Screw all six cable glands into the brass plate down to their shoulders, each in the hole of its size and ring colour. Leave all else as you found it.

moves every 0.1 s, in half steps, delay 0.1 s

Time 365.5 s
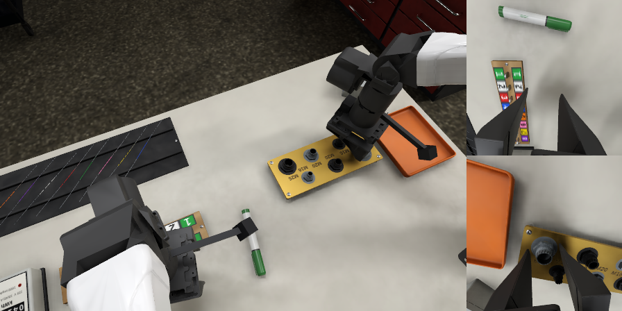C562 R569646327498600500453499412047 L480629265508600501525499403051

R502500499504378499500
R502496499504378499500
R502494501504376499500
R502494501504378499500
R502496501504376499500
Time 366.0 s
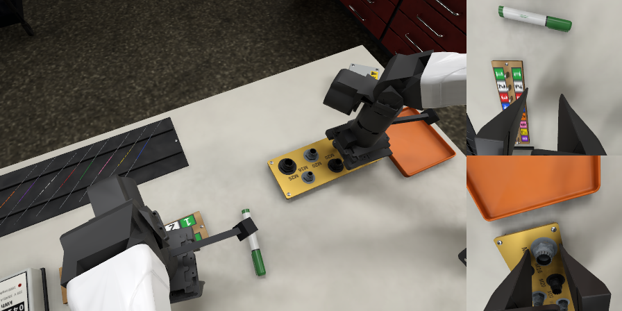C562 R569647328498600500552501415047 L480629265508600501525499403051

R501496502504378501500
R499498502501386502500
R498496499501426502500
R500496500501470502500
hold
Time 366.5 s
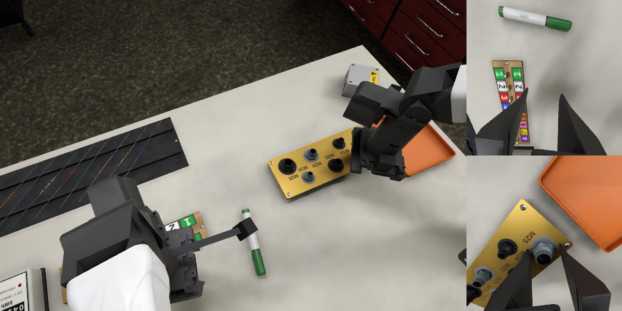C562 R569647328498600500598502482047 L480629265508600501525499403051

R502498501
R502498501502500501460
R502498501502500501460
R502498501500500500460
R502498501500500500490
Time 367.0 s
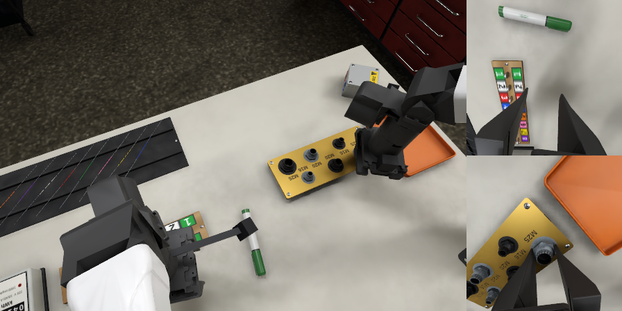C562 R569647328498600500599502483029 L480629265508600501525499403051

R500500500500506500490
R500502500501546498490
R501504502501590498500
R503504505499620498500
R505506505498626499500
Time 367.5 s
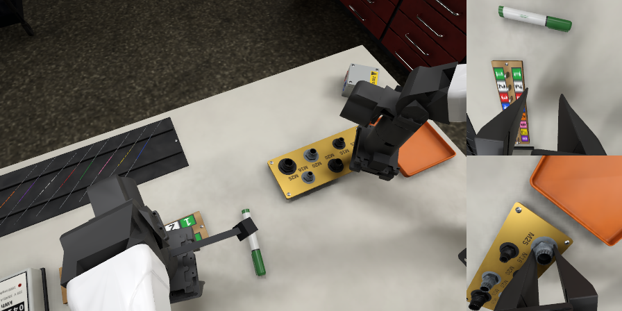C562 R569647328498600500585502448029 L480629265508600501525499403051

R501506502498626499500
R500506500496626499500
R500504500496624499500
R500504500496624499500
R500504500496626499500
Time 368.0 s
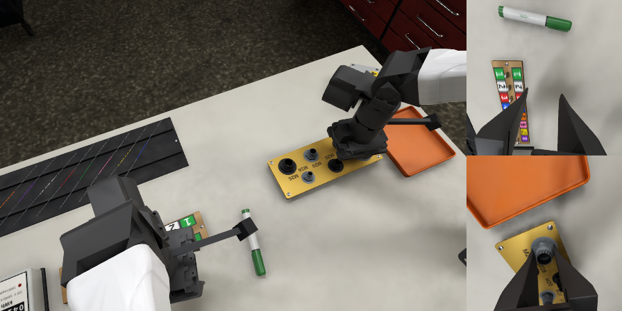C562 R569647328498600500497500400029 L480629265508600501525499403051

R500504500496626499500
R500502500496626501500
R500500500497624503500
R500500500495624503500
R501500498495626503500
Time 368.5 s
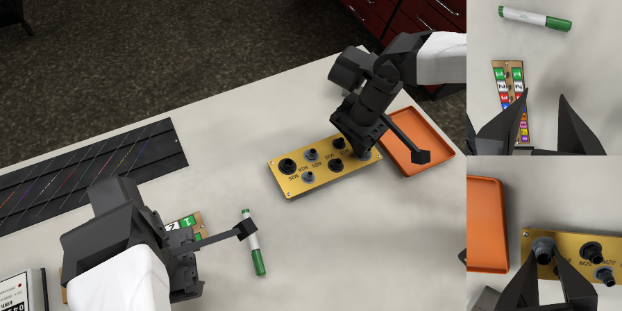C562 R569647328498600501412499453029 L480629265508600501525499403051

R501500498495624503500
R501500498497624503500
R501500498497622503500
R501500498497622503500
R499500498495620503500
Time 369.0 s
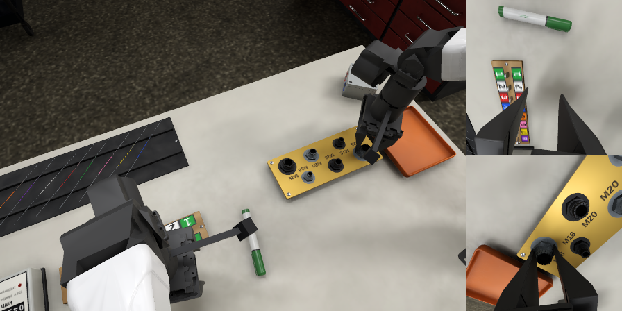C562 R569647328498600501416498555029 L480629265508600501525499403051

R497500495497612503500
R499500498498576501500
R502500501499532502518
R502498501
hold
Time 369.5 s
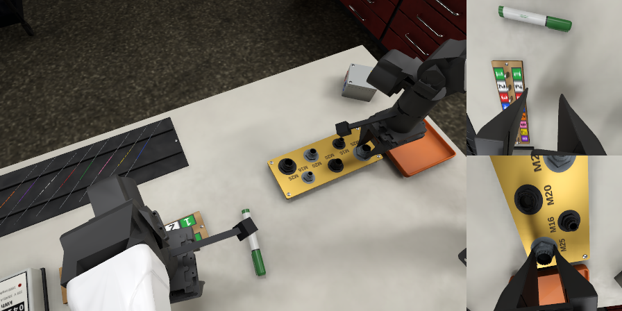C562 R569647328498600501465499594047 L480629265508600501525499403051

hold
R500498500500494500500
R500496500500456500500
R499494502500410500500
R495496503501382502500
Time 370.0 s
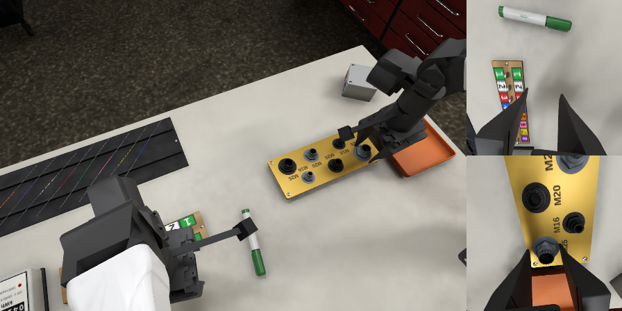C562 R570646328498600500439499580047 L480629265508600501525499403051

R494502498502376501500
R499504498502378501500
R500504500501378498500
R499502502501376498500
R498502501502376499500
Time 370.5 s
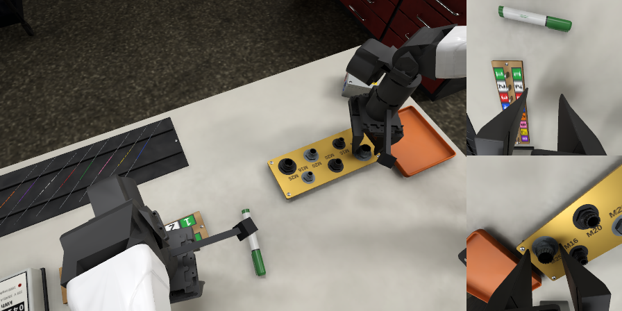C562 R569646328498600500400498498047 L480629265508600501525499403051

R498502499502378499500
R498502499502376499500
R498502501502378499500
R499500502504376499500
R499500502504378499500
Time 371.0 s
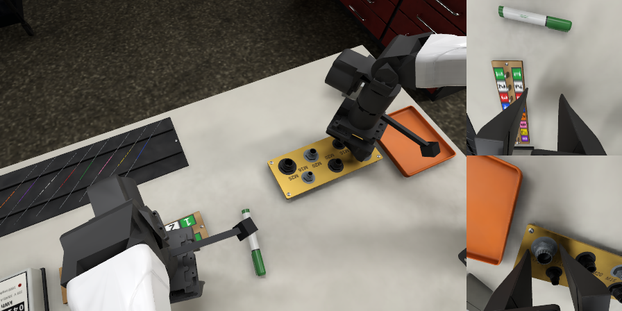C562 R569646328498600500462500407047 L480629265508600501525499403051

R502500501504378499500
R502496501504376499500
R502494501504378499500
R502496499504376499500
R502498499504376499500
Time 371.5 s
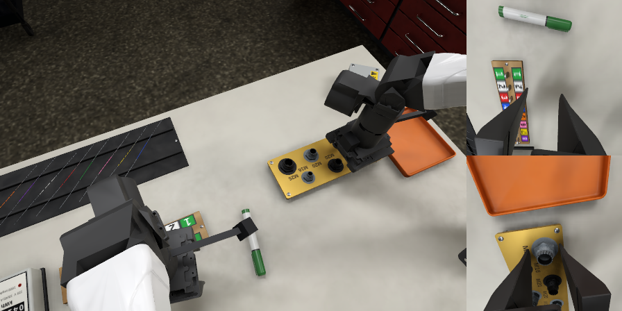C562 R569647328498600500561501421047 L480629265508600501525499403051

R500496500504378501500
R499496502501388502500
R498496499501424502500
R500498500501468502500
hold
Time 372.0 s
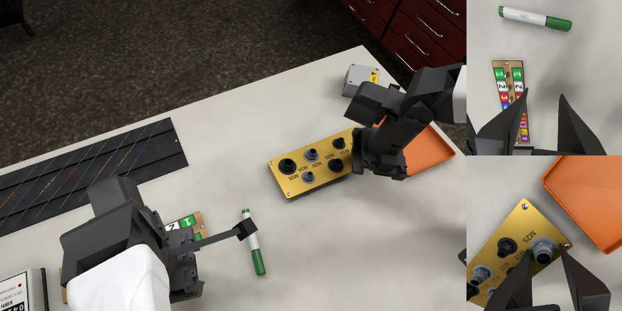C562 R569647328498600500599502483047 L480629265508600501525499403051

hold
R502498501500500500460
R500498500500500500460
R500498500500500500462
R500498500500508500500
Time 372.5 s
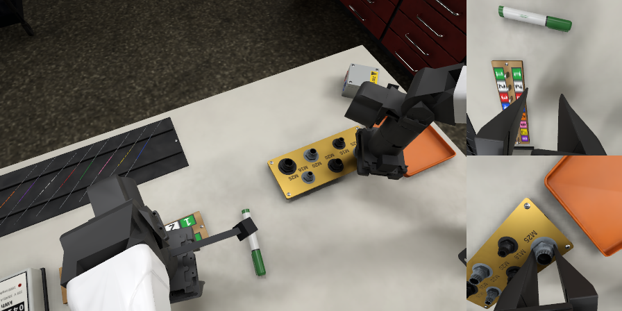C562 R569647328498600500599502484029 L480629265508600501525499403051

R500500500501546498500
R501502502501592498500
R503504503499618498500
R505504503498624499500
R502504501498626499500
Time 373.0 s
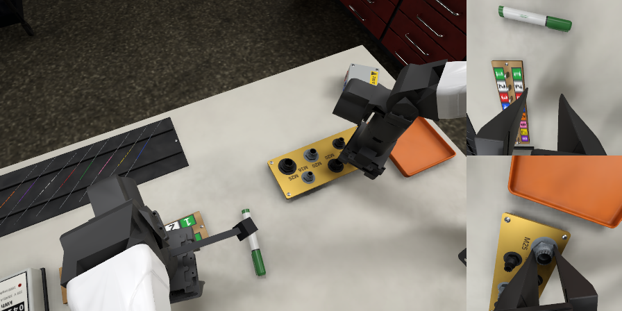C562 R569647328498600500572501431029 L480629265508600501525499403051

R502504501496626499500
R500502500496626499500
R500502500496626499500
R500502500496624499500
R500502500496624499500
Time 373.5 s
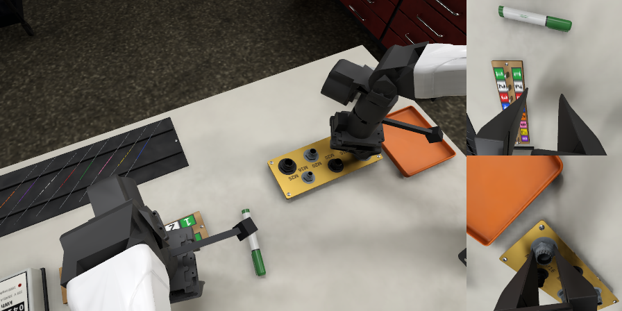C562 R569647328498600500466500406029 L480629265508600501525499403051

R500500500496626501500
R500498500497624503500
R500498500497622503500
R501498498497622503500
R501498498495624503500
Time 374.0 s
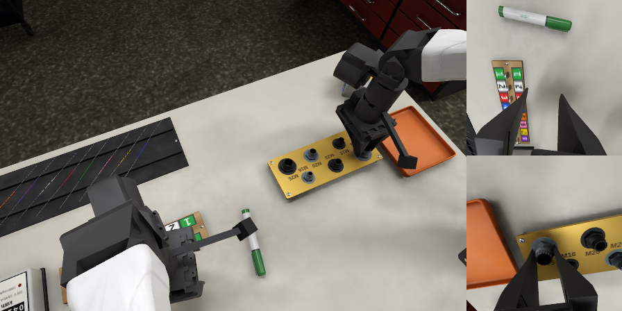C562 R569647328498600501401498483029 L480629265508600501525499403051

R500500500495624503500
R500500500497624503500
R501500498497622503500
R499500498497620503500
R497500495497612503500
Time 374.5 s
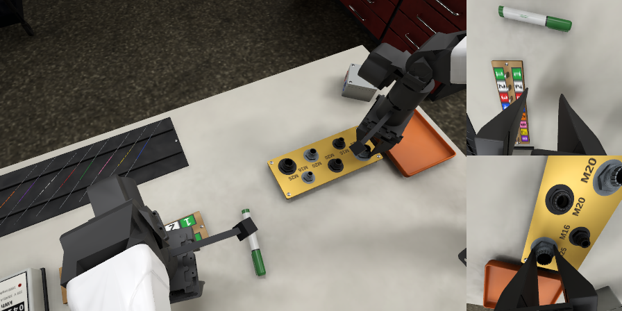C562 R569647328498600501435498576029 L480629265508600501525499403051

R501500498498578501500
R502498501498536499518
R502498501
hold
hold
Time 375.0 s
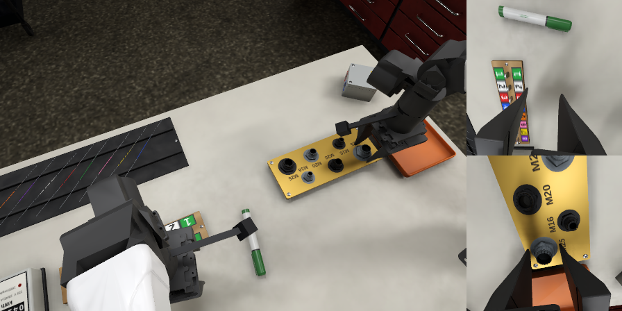C562 R569647328498600500465499594047 L480629265508600501525499403051

R500498500502492501500
R502496501502454501500
R499496502500412500500
R495496503500384500500
R496500501502376501500
R500502500502378501500
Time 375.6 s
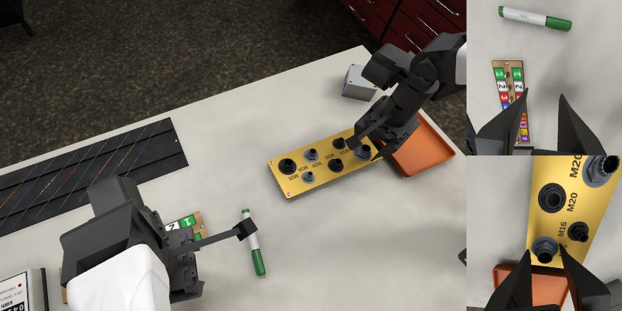C562 R569646328498600500424498565047 L480629265508600501525499403051

R499504498501376498500
R499502498501378498500
R498502499502376499500
R499502502502376501500
R498504501502378499500
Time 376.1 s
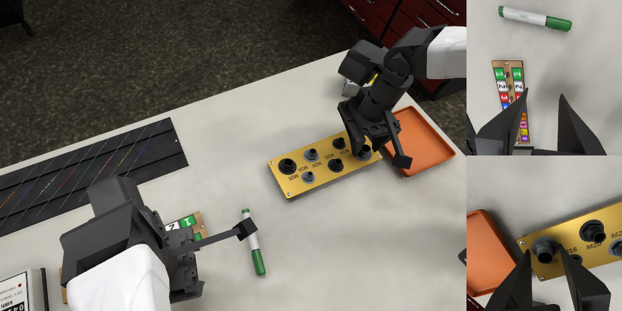C562 R569646327498600500410498457047 L480629265508600501525499403051

R498502499502376499500
R498498499504378499500
R500498500504376499500
R502498499504376499500
R502496499504376499500
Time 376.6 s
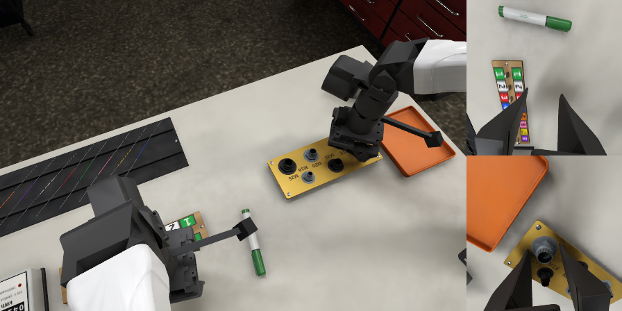C562 R569647328498600501481500402047 L480629265508600501525499403051

R501494502504378499500
R502496501504376499500
R502496501504378499500
R500496500504378501500
R499496502502386501500
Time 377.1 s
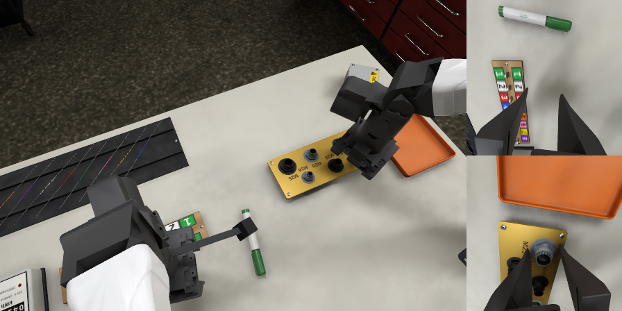C562 R570647328498600500582502443047 L480629265508600501525499403051

R498498499501426502500
R500498500501468502500
hold
hold
R500498500500500500460
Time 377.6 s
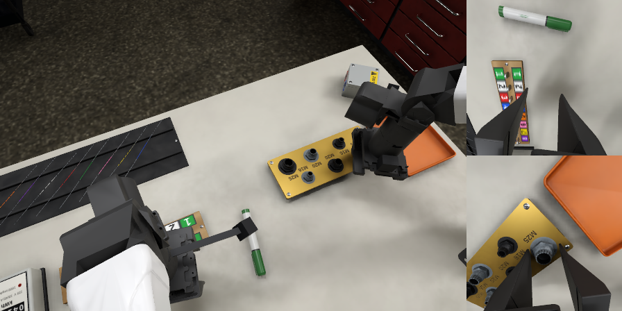C562 R569647328498600500599502483047 L480629265508600501525499403051

R500498500500500500460
R500496500500500500460
R502498501500508500500
R502500501501546498500
R502502501499590498500
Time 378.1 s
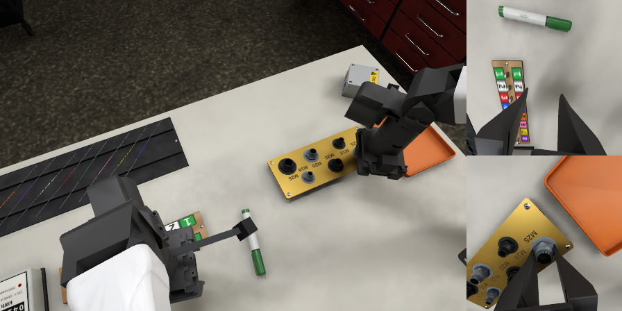C562 R569647328498600500598502480029 L480629265508600501525499403051

R503502503499618498500
R505504503498628499500
R502504501498626499500
R502504501496624499500
R500502500496624499500
